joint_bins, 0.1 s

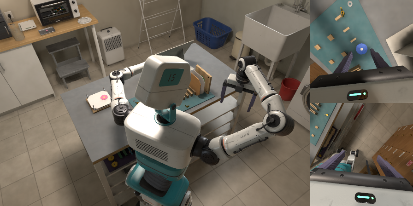R joints -16 138 46 101 140 -98 41, 360 -254 1239, 0 0 -100, 0 -100 0, 128. L joints 87 45 -89 73 -92 88 -26, 557 321 931, 0 0 -100, 81 58 0, 72. Torso joints 388. Base. Camera -565 -338 2132, 60 37 -72, 49 -87 -4

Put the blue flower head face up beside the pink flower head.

128 128 128 128 128 128 128 255 128 128 128 128 128 128 128 143 128 128 128 128
